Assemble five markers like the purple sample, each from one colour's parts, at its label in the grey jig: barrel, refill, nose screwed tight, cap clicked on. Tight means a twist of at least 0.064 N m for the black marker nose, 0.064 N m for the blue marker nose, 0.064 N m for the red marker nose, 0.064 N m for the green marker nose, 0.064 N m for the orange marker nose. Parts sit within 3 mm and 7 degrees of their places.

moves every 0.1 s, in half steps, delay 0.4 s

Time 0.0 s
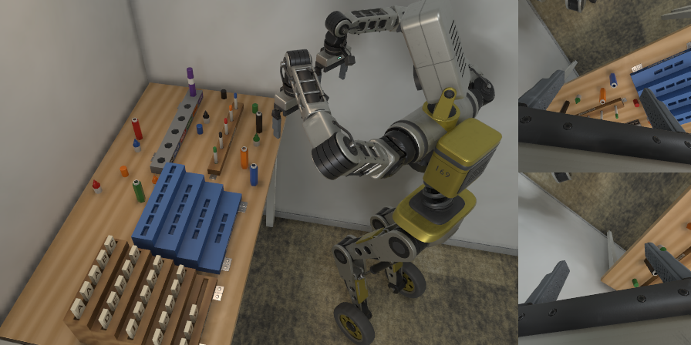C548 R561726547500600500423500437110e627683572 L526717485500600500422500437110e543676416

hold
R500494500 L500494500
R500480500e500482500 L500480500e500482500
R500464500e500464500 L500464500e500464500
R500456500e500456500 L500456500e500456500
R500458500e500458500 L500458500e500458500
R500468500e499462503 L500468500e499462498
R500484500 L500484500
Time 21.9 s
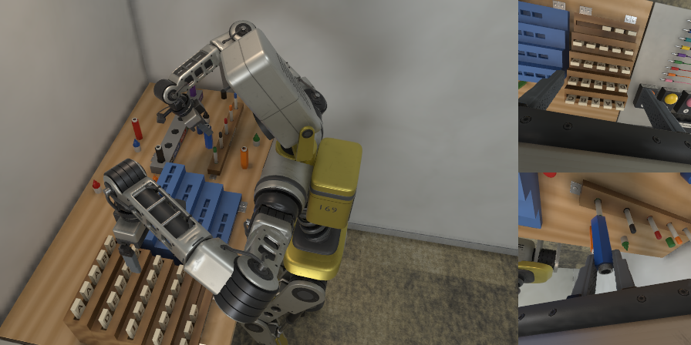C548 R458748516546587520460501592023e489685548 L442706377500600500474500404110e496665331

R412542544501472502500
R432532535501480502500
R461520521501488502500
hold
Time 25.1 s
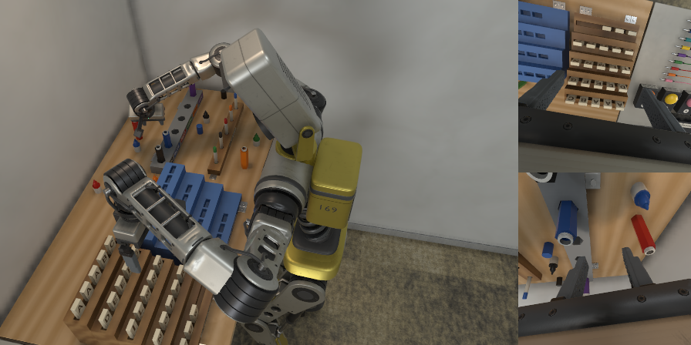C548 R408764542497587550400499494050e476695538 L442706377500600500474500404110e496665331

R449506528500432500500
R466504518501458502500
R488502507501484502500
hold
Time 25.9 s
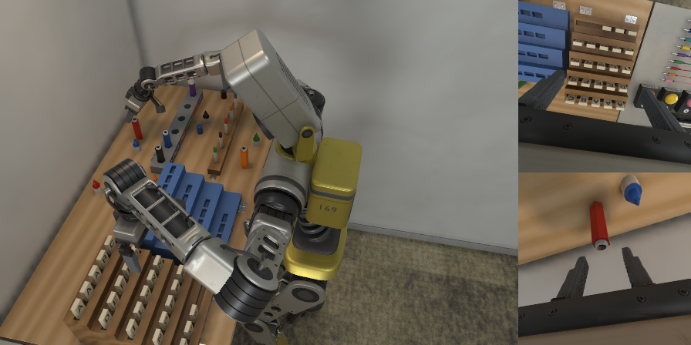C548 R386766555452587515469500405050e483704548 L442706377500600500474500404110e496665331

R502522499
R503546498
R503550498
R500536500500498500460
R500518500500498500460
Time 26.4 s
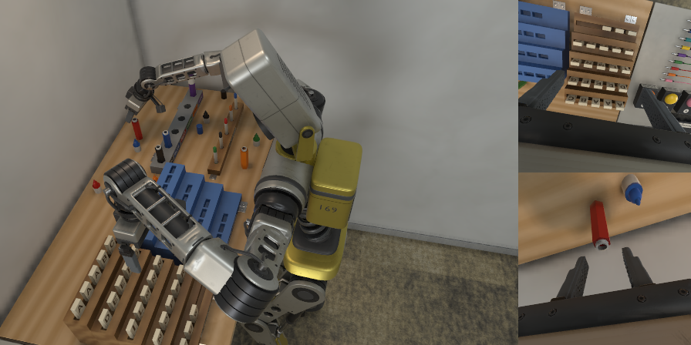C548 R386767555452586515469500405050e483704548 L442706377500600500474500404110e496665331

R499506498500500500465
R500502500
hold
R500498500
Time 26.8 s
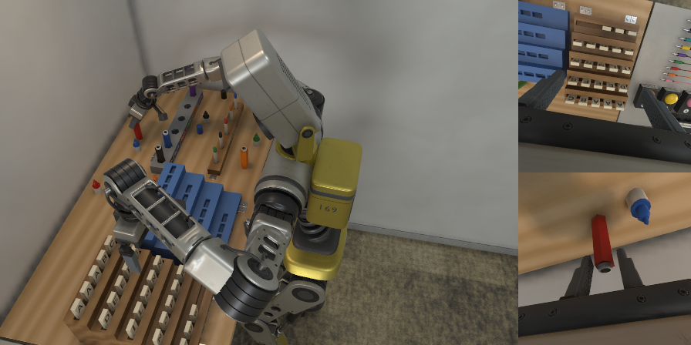C548 R386776555452587515470500405023e482709548 L442706377500600500474500404110e496665331

R503490501
R516478500500498500500
R534468499500496500500
R564460499500494500500e560458551
R594458498500490500500e586454563
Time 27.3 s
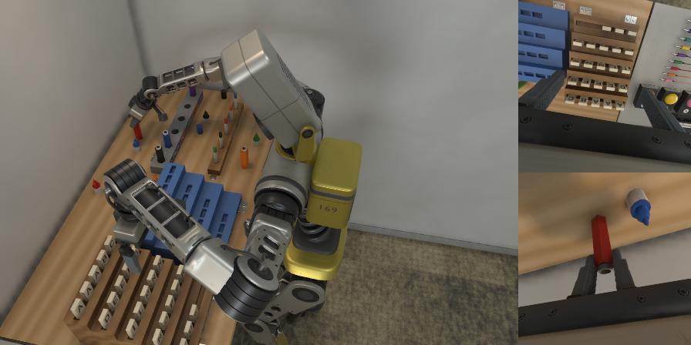C548 R386776554452587515470500405023e482709548 L442706377500600500474500404110e496665331

R607466497500490500500e599466562
R607476497499492498500e600480552
R593488496499492498500e585490538
R572500497e567504528
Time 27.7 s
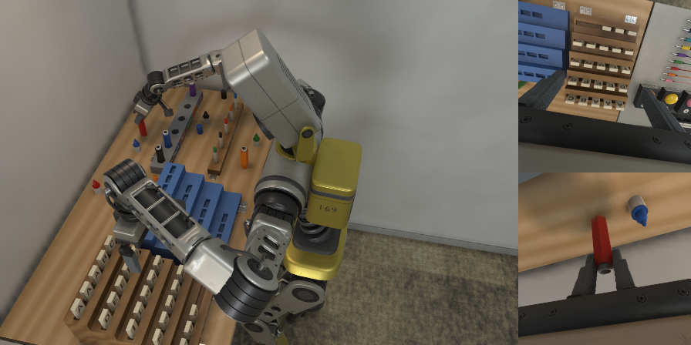C548 R394769554452586514472500404023e490703554 L442706377500600500474500404110e496665331

R543502498e539506514
hold
R500500500
hold
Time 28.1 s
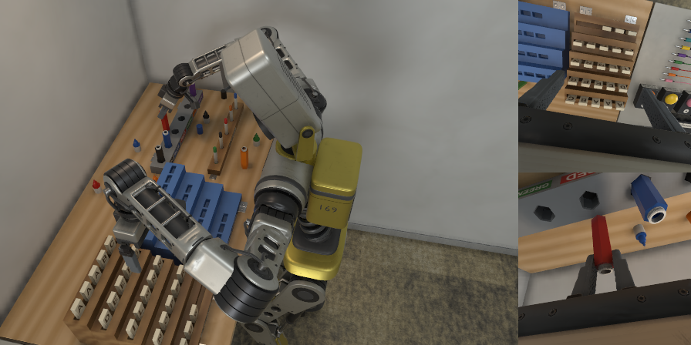C548 R416764554451586511479500402023e510698566 L442706377500600500474500404110e496665331

R500502500
R501506502500498500500
R501514502
R501522502
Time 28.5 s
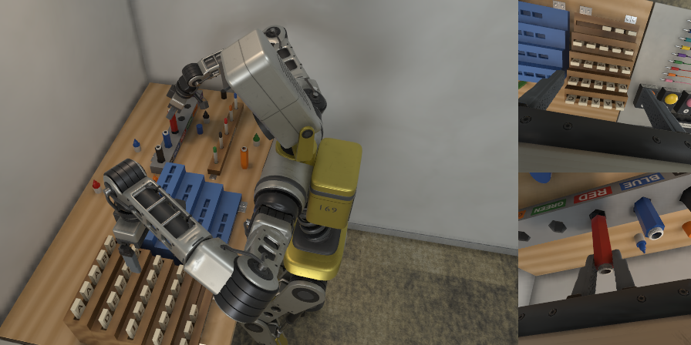C548 R421764553451587510479500402023e515698568 L442706377500600500474500404110e496665331

R500528500
R500534500
R500536500
R500524500
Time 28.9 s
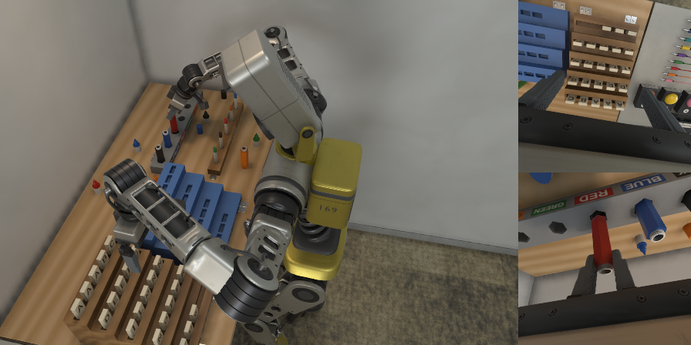C548 R421766554451587510480500402023e515699568 L442706377500600500474500404110e496665331

hold
hold
R500500500500500500521
hold
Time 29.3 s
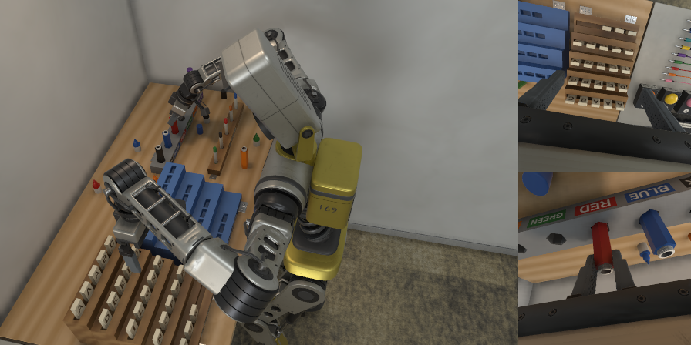C548 R422773554451587510480500402023e514701568 L442706377500600500474500404110e496665331

hold
hold
R500496500
R499474498499500498500
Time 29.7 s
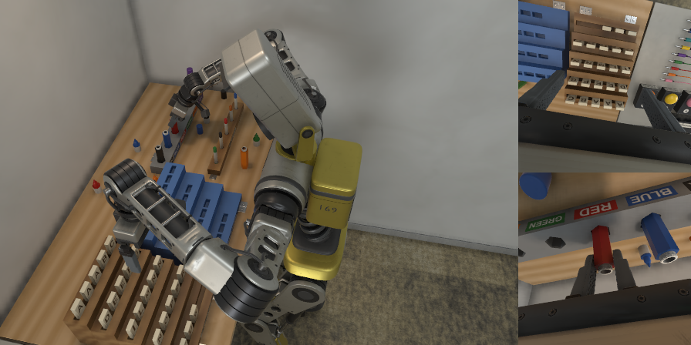C548 R421774554451587510480500402040e514702568 L442706377500600500474500404110e496665331

R499448494499502498506
R495448475499504494500
R490466455497508488500e465474484
R479484424497512483500e435472468
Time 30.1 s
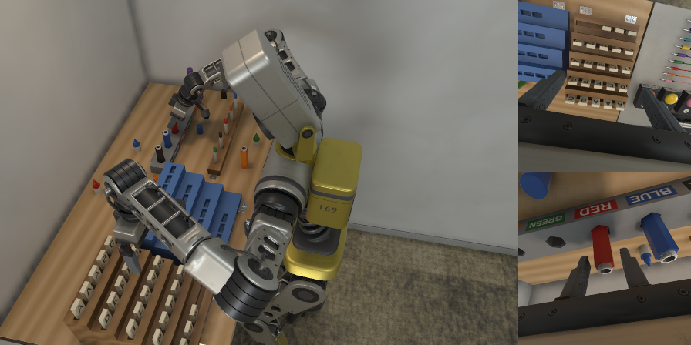C548 R422773554451587510480500402044e514702568 L442706377500600500474500404110e496665331

R474496400495514480500e411472450
R473500386494516478500
R473500383492516479500
R473502383492516479500
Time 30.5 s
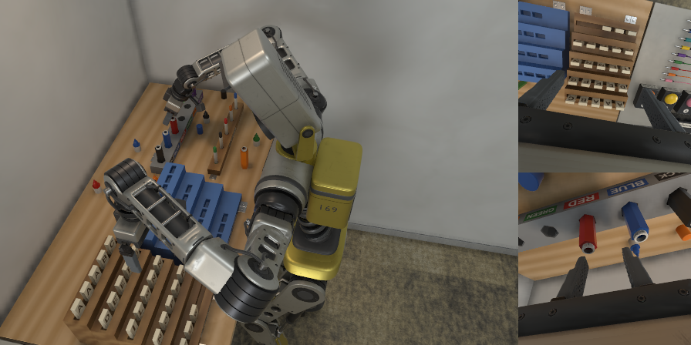C548 R420763547457590510476500403050e511697566 L442706377500600500474500404110e496665331

R472504384492516479500
R472504384491516480500
R472508384488514479500e431512406
R474510388489514481500
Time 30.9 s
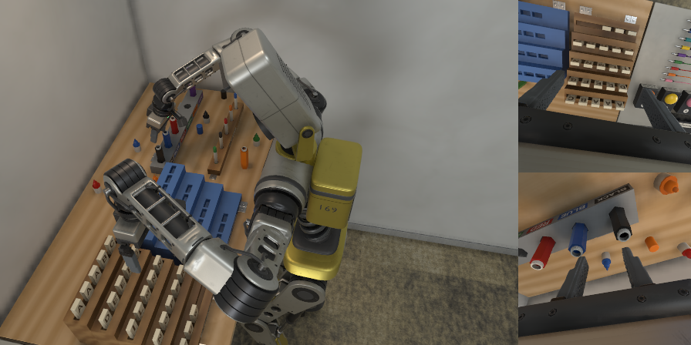C548 R414763525471595510466500406050e491693554 L442706377500600500474500404110e496665331

R474512392490514483500
R479512408492512486500
R482508430494508490500
R488504460
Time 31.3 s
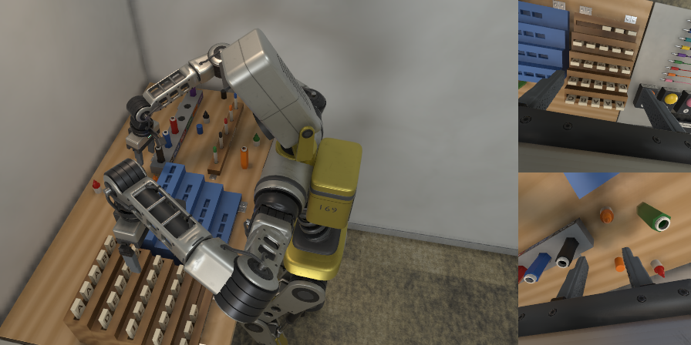C548 R408765497490599505454500411050e474694535 L442706377500600500474500404110e496665331

R496502486
hold
hold
hold
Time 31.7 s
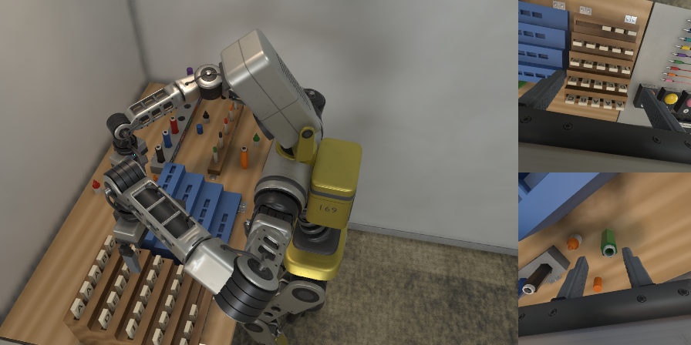C548 R403767479500600500447500415050e465700516 L442706377500600500474500404110e496665331

hold
R497526499
R497550499
R500550500
R498532501500500500460
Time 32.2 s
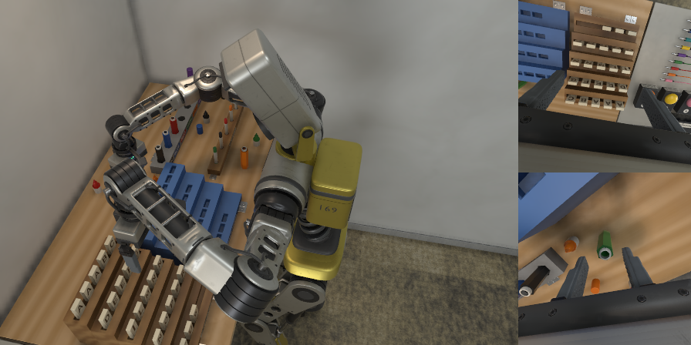C548 R403767478500600500447500415050e465701514 L442706377500600500474500404110e496665331

R500516500500500500460
R500506500500500500460
R500502500500500500490
R502498503500502500490
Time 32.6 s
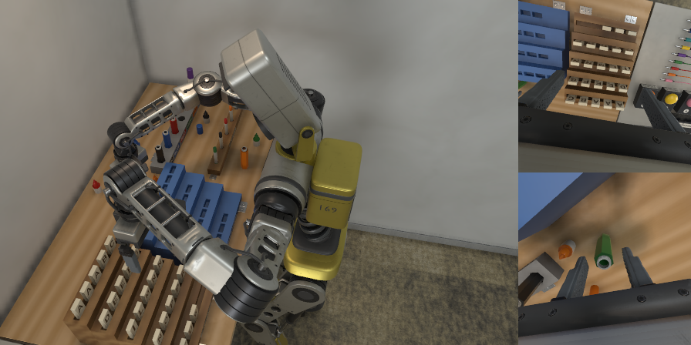C548 R403775478500600500447500415050e464705513 L442706377500600500474500404110e496665331

R506474518500506500490
R509446539500510500500
R516428563500516500500
R522422580500520500500
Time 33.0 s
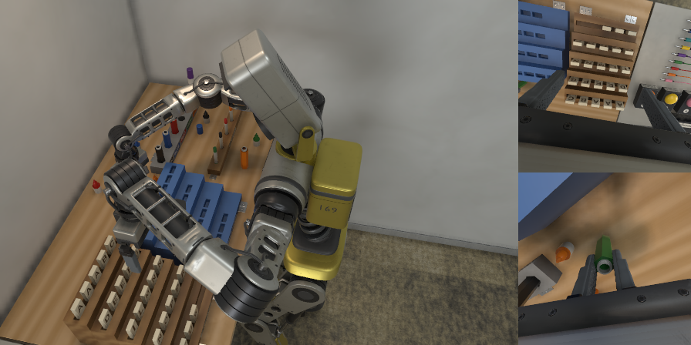C548 R403777478500600500447500415023e464706513 L442706377500600500474500404110e496665331

R523422591500522500500
R522428594499522498500
R523438595499520498500e541464557
R525450599500520500500e544466555
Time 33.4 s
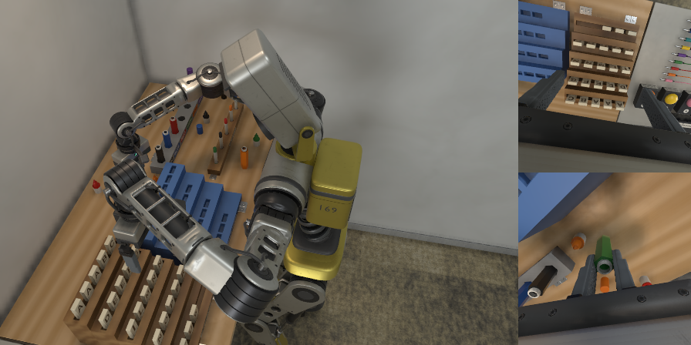C548 R405767486500600500441500419023e467700521 L442706377500600500474500404110e496665331

R528470607502520499500
R529490613502520499500
R528500616500520500500
R529500617500522500500
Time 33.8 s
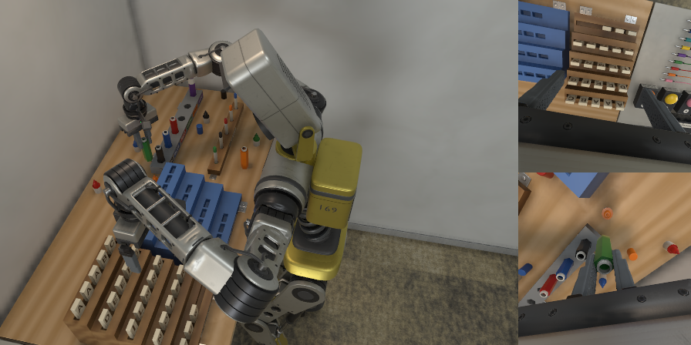C548 R410751506500600499429499430023e476691536 L442706377500600500474500404110e496665331

R529500617500522500500
R528502616502520499500
R526508608502518499500
R523516595500518500500
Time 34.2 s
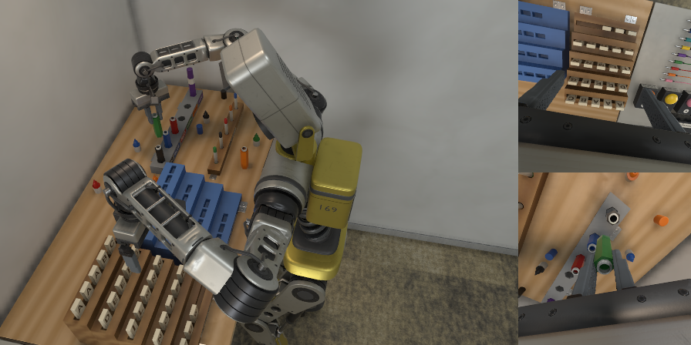C548 R415748527500600500420500440023e486689548 L442706377500600500474500404110e496665331

R521544578500518500500e517520518
R516570563500518500500e510526513
R512574548502514499500
R508560537500510500500
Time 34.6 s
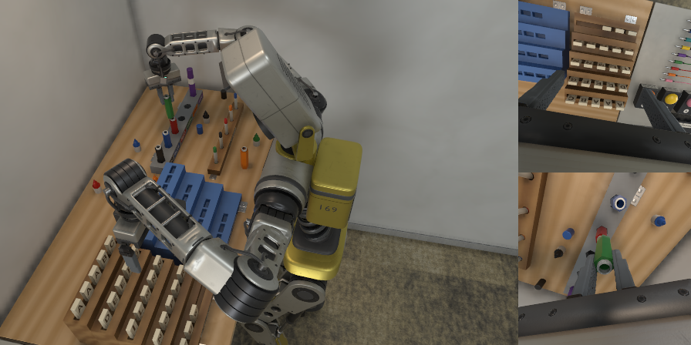C548 R422748555500600500411500454023e494692556 L442706377500600500474500404110e496665331

R505534520501506502500
hold
hold
hold
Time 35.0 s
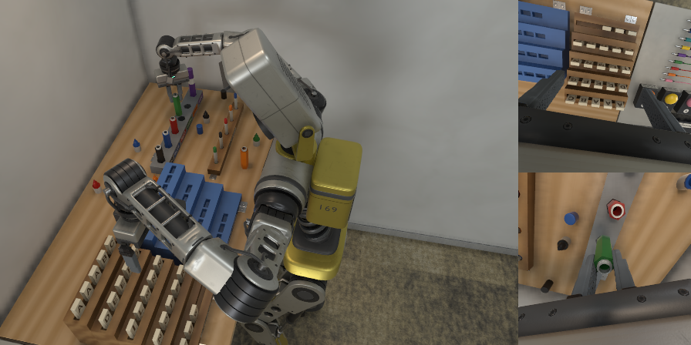C548 R426759568500600499406500465023e497697559 L442706377500600500474500404110e496665331

hold
hold
R500508500500498500500
R498516501
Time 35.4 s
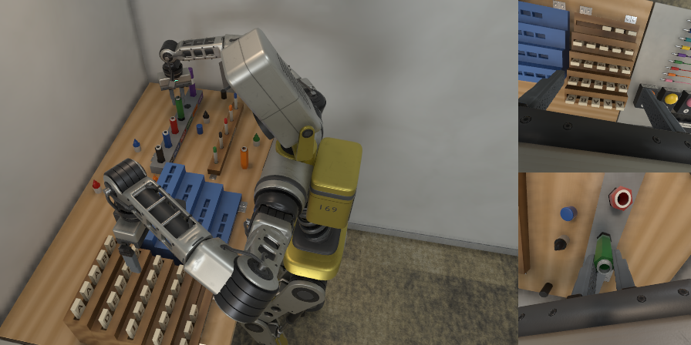C548 R427765572500600500405500469023e497700560 L442706377500600500474500404110e496665331

R499524503
R498530501
R500536500
R500534500
R500522500
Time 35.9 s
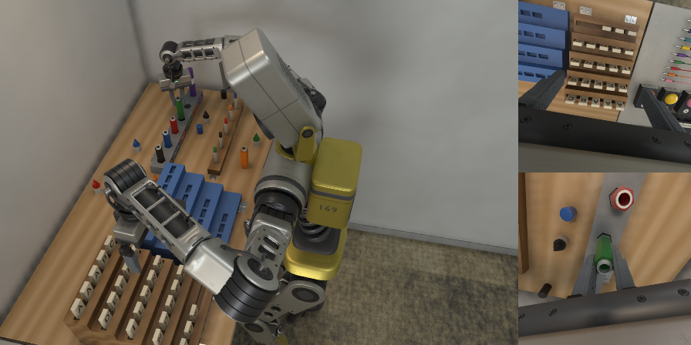C548 R427766572500600500405500468023e497700560 L442706377500600500474500404110e496665331

hold
hold
R500502500500500500521
hold
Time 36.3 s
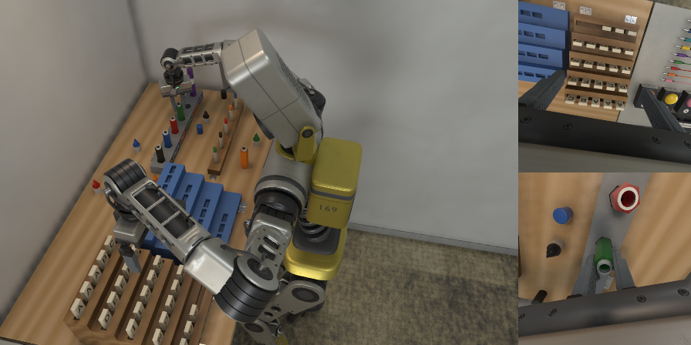C548 R427774572500600500405500468023e496704559 L442706377500600500474500404110e496665331

hold
hold
R502482499500502500500
R503452498500506500500
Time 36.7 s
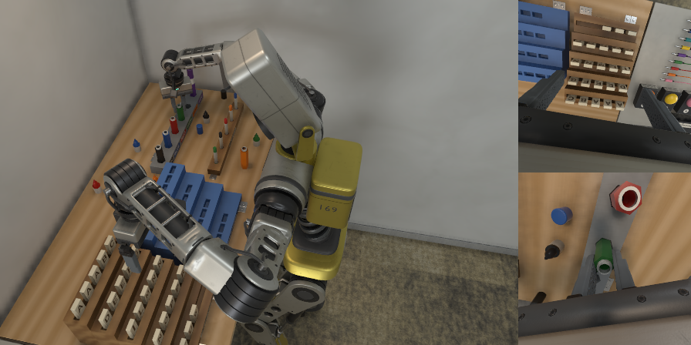C548 R427775572500600500405500468025e496704559 L442706377500600500474500404110e496665331

R513442487503518501506
R533458469505536501500
R558480452507554500500
R577492434509570499500e564472525
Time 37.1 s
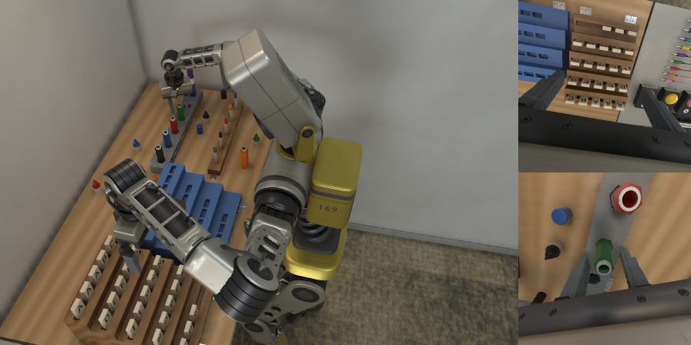C548 R427774572500600500405500468044e496703559 L442706377500600500474500404110e496665331

R591500421511578498500
R594500415510582497500
R596502414509584495500
R597502416508586493500
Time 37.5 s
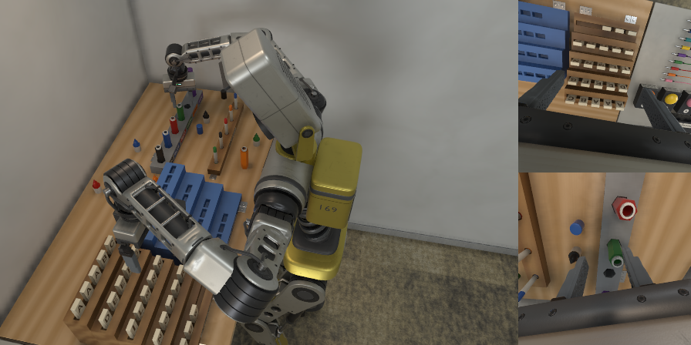C548 R434764566499600504400500493050e505697564 L442706377500600500474500404110e496665331

R597502416508586490500
R597500416507586489500
R594502415505584488500
R595506417503582489500
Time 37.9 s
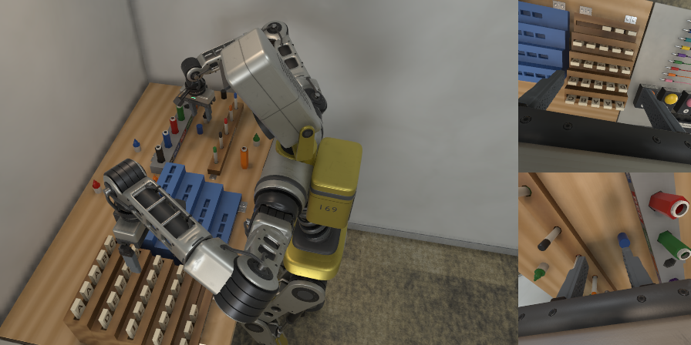C548 R453764548505599510413499550050e517694567 L442706377500600500474500404110e496665331

R587508423501574490500
R570508438499556491500
R548508456500536493500
R523504480500516496500
